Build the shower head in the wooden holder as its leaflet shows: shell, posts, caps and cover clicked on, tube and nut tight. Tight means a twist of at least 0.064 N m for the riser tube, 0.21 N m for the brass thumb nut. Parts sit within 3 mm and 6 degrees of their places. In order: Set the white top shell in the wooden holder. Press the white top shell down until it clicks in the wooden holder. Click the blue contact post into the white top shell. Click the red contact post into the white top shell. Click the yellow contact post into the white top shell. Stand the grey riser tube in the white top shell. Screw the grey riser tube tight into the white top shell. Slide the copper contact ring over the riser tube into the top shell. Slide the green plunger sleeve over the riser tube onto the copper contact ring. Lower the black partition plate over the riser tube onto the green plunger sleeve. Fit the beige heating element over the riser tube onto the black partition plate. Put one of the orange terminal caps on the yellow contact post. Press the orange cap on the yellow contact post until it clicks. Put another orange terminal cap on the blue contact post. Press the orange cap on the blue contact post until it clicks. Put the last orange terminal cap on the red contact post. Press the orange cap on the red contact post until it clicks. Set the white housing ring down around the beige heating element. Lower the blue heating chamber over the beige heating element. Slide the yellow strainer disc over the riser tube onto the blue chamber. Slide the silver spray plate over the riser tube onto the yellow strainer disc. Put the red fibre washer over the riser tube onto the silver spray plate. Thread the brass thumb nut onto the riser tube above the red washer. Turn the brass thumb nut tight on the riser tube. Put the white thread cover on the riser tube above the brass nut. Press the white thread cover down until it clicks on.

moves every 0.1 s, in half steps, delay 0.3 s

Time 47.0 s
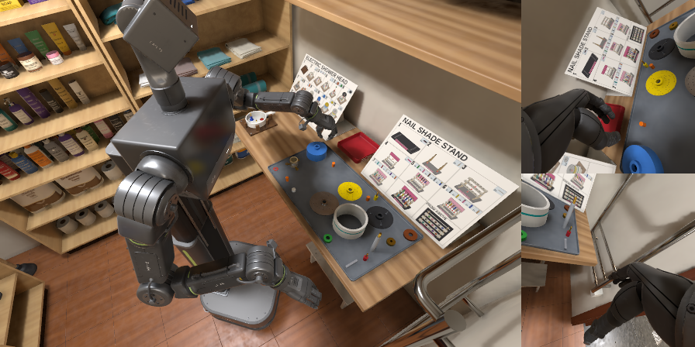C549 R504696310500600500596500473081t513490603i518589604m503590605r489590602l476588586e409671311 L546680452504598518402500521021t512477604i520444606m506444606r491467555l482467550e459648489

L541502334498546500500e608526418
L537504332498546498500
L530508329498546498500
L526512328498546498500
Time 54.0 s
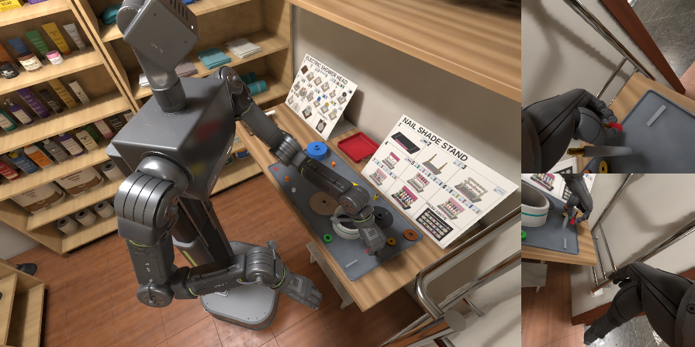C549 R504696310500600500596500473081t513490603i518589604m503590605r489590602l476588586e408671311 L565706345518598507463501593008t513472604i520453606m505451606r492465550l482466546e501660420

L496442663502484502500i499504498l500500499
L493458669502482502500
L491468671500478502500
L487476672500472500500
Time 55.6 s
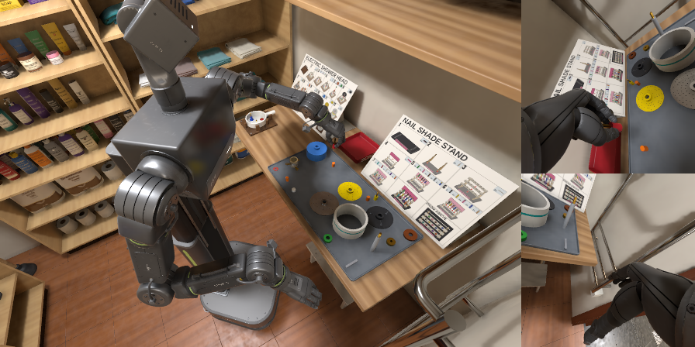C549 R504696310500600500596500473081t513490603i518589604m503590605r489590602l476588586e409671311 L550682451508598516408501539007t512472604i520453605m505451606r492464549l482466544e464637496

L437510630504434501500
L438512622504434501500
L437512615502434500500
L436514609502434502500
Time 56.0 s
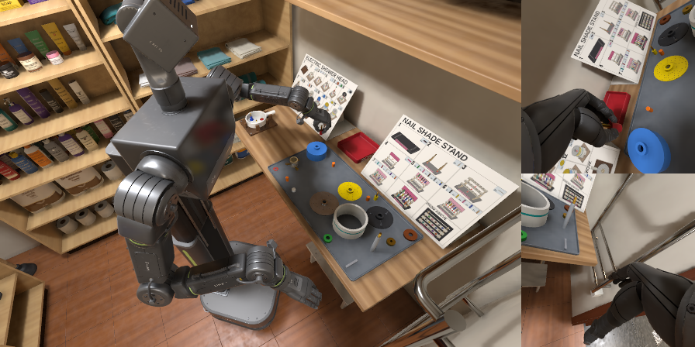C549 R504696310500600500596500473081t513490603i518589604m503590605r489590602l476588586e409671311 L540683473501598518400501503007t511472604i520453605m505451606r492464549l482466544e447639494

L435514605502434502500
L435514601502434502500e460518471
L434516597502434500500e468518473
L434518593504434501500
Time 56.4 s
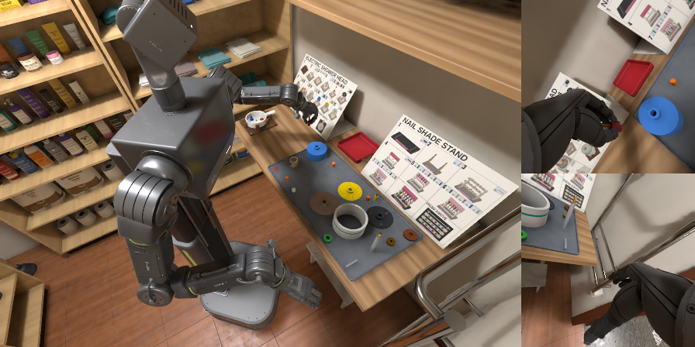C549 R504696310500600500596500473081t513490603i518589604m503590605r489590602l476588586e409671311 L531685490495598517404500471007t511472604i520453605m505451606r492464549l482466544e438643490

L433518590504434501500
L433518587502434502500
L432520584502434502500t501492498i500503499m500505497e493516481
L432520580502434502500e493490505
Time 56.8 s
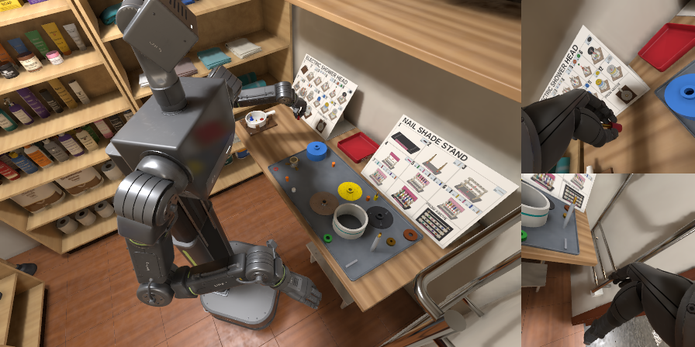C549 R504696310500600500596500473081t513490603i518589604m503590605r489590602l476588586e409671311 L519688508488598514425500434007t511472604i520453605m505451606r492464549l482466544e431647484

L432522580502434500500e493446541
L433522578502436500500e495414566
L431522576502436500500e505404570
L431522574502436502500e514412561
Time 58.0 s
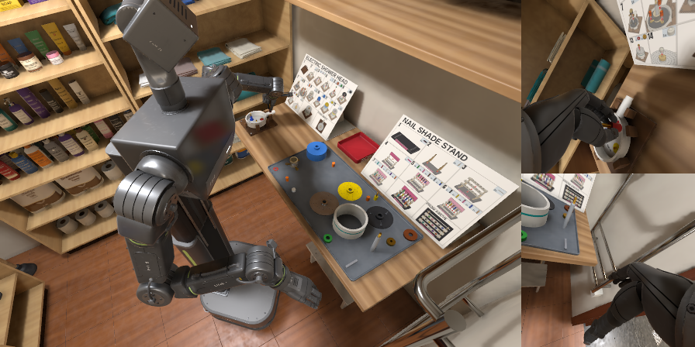C549 R504696310500600500596500473081t513490603i518589604m503590605r489590602l476588586e409671311 L487700543481598495522500402007t512472604i520453605m506451605r492464549l482466544e434626498

L458560532502462502500
L475552518502478500500
L487538508500488500500
hold
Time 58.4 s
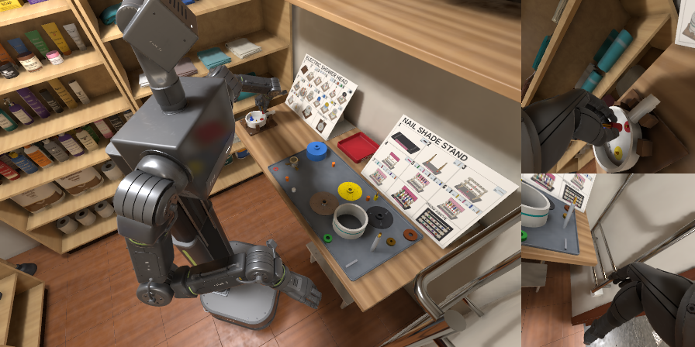C549 R504696310500600500596500473081t513490603i518589604m503590605r489590602l476588586e409671311 L476711553483598489555500417007t513472604i520453605m505451606r492464549l482466544e443632498

hold
L498502498
hold
hold
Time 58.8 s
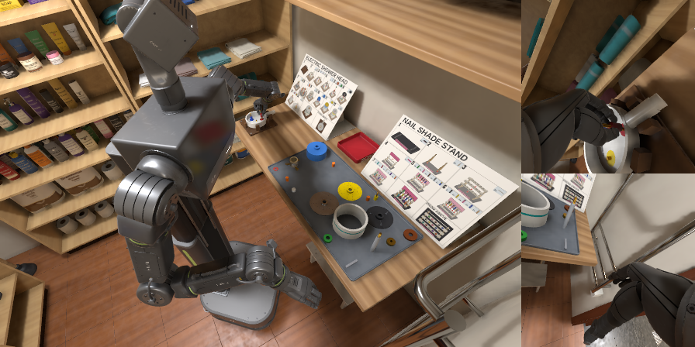C549 R504696310500600500596500473081t513490603i518589604m503590605r489590602l476588586e409671311 L475716554484598488560500420007t513472604i520453605m505451606r492464549l482466544e446635497

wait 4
L499498496
hold
Lt499492498i499504499
hold
hold
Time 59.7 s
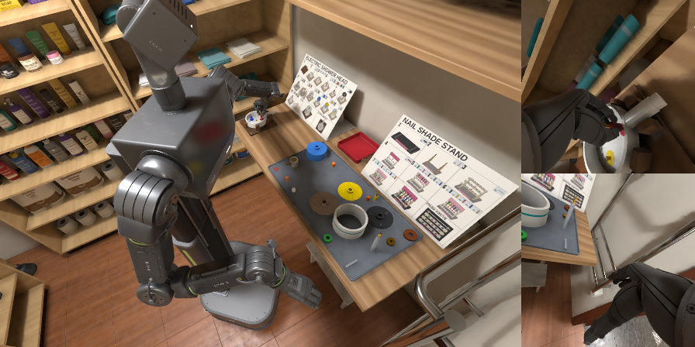C549 R504696310500600500596500473081t513490603i518589604m503590605r489590602l476588586e409671311 L475716554484598488560500420007t513472604i520453605m505451606r492464549l482466544e446635497

L500498498
hold
L500502498502500502500
L500506498501500504500e515496505
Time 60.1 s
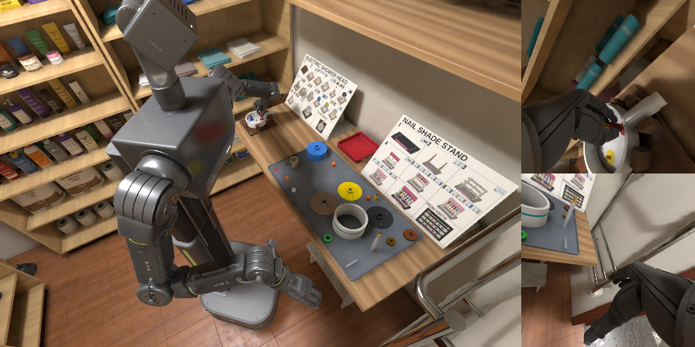C549 R504696310500600500596500473081t513490603i518589604m503590605r489590602l476588586e409671311 L475716554484598488560500420007t512472604i520453605m505451606r492464549l482466544e446635497

L502510498501500506500e521496505
L502512498e521496505
L500512498e516498503
hold
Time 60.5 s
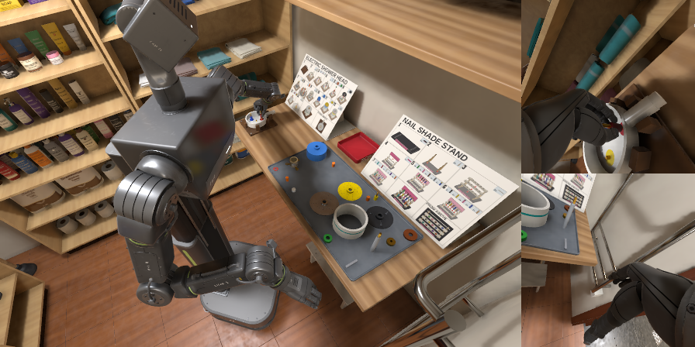C549 R504696310500600500596500473081t513490603i518589604m503590605r489590602l476588586e409671311 L475716554483598488560501420007t512472604i520453605m505451606r492464549l482466544e446635497

hold
hold
hold
hold
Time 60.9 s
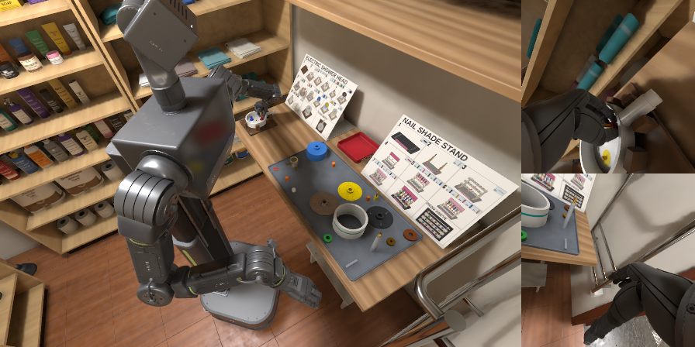C549 R504696310500600500596500473081t513490603i518589604m503590605r489590602l476588586e409671311 L475719554481597488560502420007t512472604i520453605m505451606r492464549l482466544e449635497

hold
hold
Lt502486495i498507497m500508495
Lt503478491i497511496m500512494e504494503
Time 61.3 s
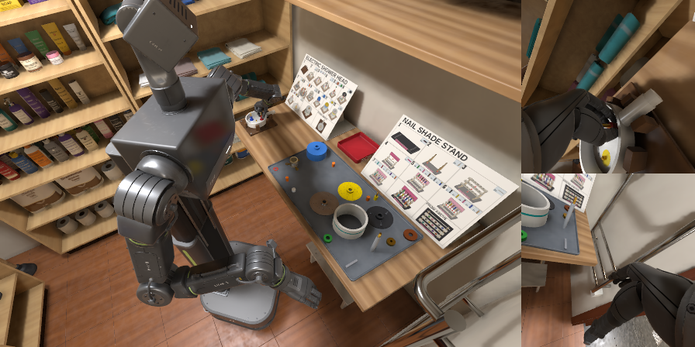C549 R504696310500600500596500473081t513490603i518589604m503590605r489590602l476588586e409671311 L475719554481597488560502420007t512472604i520453605m505451606r492464549l482466544e449635497

Lt504475489i497512495m499513493r500500499
L500500498l500499499
L500506498m499514493
L498512498t502481492i498511495m502512493e512502500
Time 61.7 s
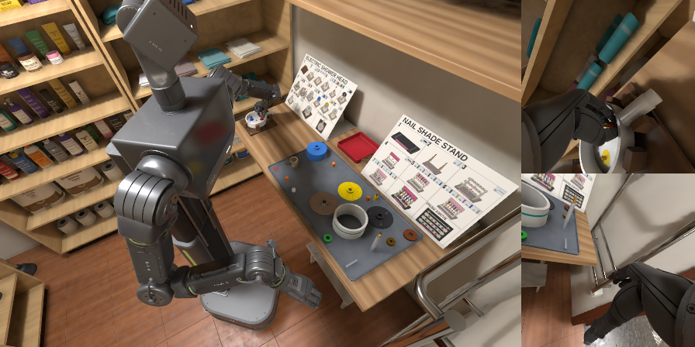C549 R504696310500600500596500473081t513490603i518589604m503590605r489590602l476588586e409671311 L475719554481597488560502420006t512471604i520454605m506451605r492464549l482466544e450634498

L498518498t500486494i498509496m503511494r499499499e514506498
L496520499t501485494m503509496e515508496
L498520500t501482492m500512494
Lt502479491i498509496m500513494
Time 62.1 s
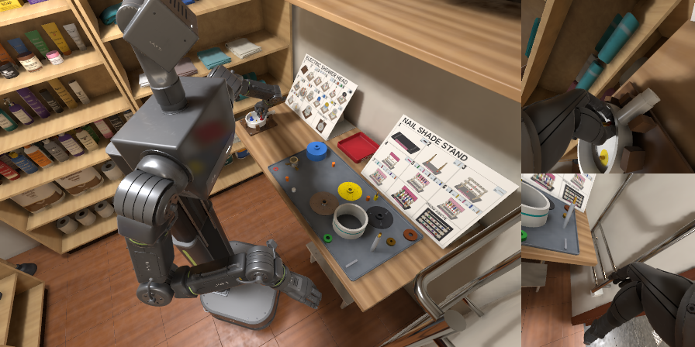C549 R504696310500600500596500473081t513490603i518589604m503590605r489590602l476588586e408670311 L475720554481597488559502420002t514468603i520454605m502452605r492464548l481465543e451634498

L498510500t502478490i497511495
L498504500
L498498500i497510496
L496494499
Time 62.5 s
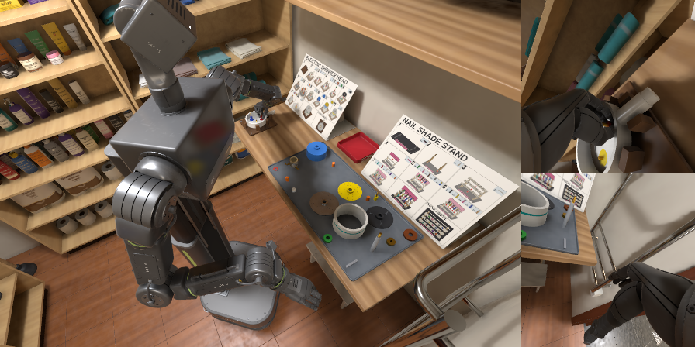C549 R504696310500600500596500473081t513490603i518589604m503590605r489590602l476588586e409670311 L475720554481598489559503420003t514468603i520455604m504451605r491463547l481465543e452634498

L496492497
hold
hold
hold
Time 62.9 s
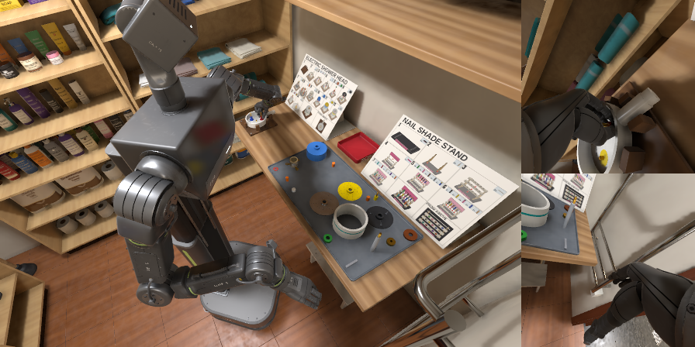C549 R504696310500600500596500473081t513490603i518589604m503590605r489590602l476588586e409671311 L475720554481597489559502420003t513469603i519455605m503451606r491463547l481465543e451634498

hold
L498492500
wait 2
Lt501484493i498508496m501511494
Lt500494498i499503499m500504498
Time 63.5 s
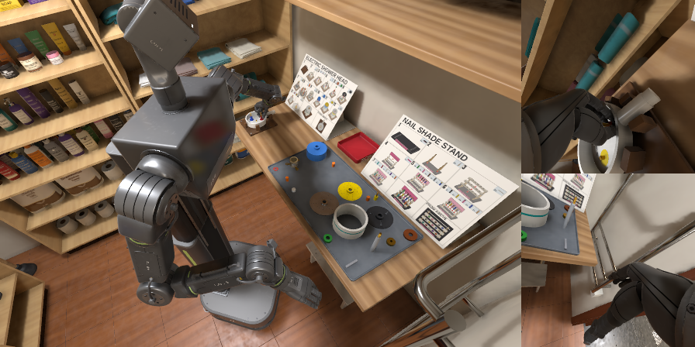C549 R504696310500600500596500473081t513490603i518589604m503590605r489590602l476588586e408670311 L475719554481597488560502420004t514469604i520454605m504451606r491463547l481465543e451633498

Lt500501500i500499500m500499500
Lt500501500i500499500
L498494498t500501500i500498500m500498500
Lt500501500i500498500m500498500
Lt499504500i500493500m500495500r500501501l500500501
Lt499506500i500492500m501496499r500500503l500500502
Lt499504500i500494500r500501504l500501503
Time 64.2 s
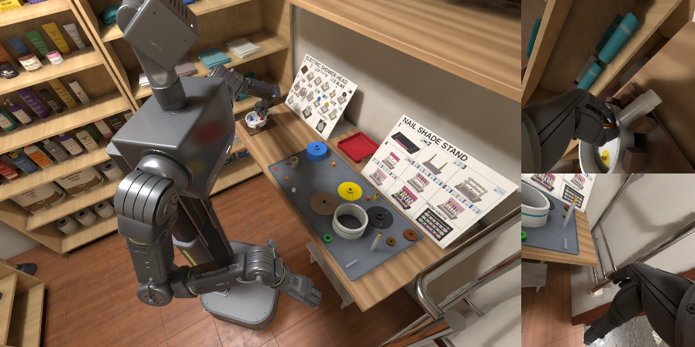C549 R504696310500600500596500473081t513490603i518589604m503590605r489590602l476588586e408670311 L475719554481597488560502420009t514472604i520452605m504449606r491463547l481465543e450633498

Li500498500r501503504l501502505
L498496498m501500500r500502504l501502503
L498478498r500500503
L500456498r500500503l500500501
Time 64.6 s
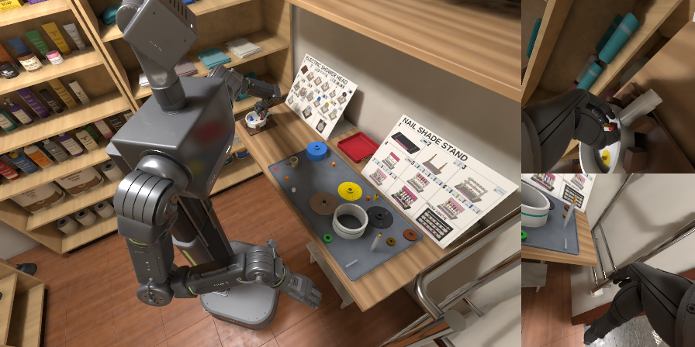C549 R504696310500600500596500473081t513490603i518589604m503590605r489590602l476588586e409670311 L475719554481597488560502420019t513477604i520445605m504445606r491464550l481465545e450633498

L503442494502510498500l500500501
L506438489503524496500l500500501
L509452481503540494500
L512470478501554494500l501500501
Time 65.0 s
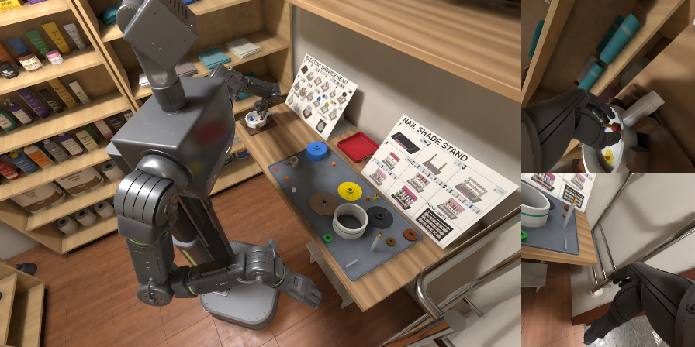C549 R504696310500600500596500473081t513490603i518589604m503590605r489590602l476588586e409670311 L475716554481597488560502420020t513477604i520445605m505445605r491466554l482467548e449631499

L514484474501562494500e435490488
L516490474501564492500e429510474
L516490474502564490500e425522466
L516490474500564490500e427524460
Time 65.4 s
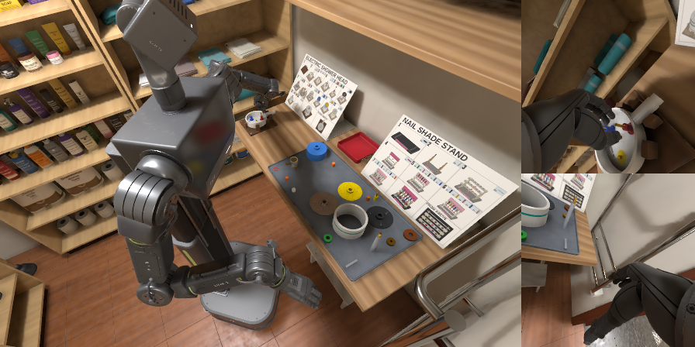C549 R504696310500600500596500473081t513490603i518589604m503590605r489590602l476588586e409671311 L477707552482598494539502408020t513477604i520445605m505445605r492466555l482467550e437623500

L516492474500564490500e432526457
L516492474499566492500e438526456
L516492474499566492500e444522459
L516492474497566491500e451518462
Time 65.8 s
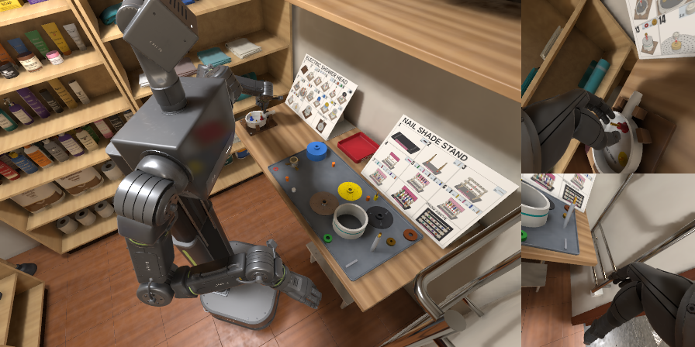C549 R504696310500600500596500473081t513490603i518589604m503590605r489590602l476588586e409671311 L480706548485599500503501400020t513477604i520445605m505445605r492466555l482467550e425626494

L514492474497564491500e459510467
L514492476495564491500e465500476
L516492476495566491500e472492483
L516492476495566491500e482494489
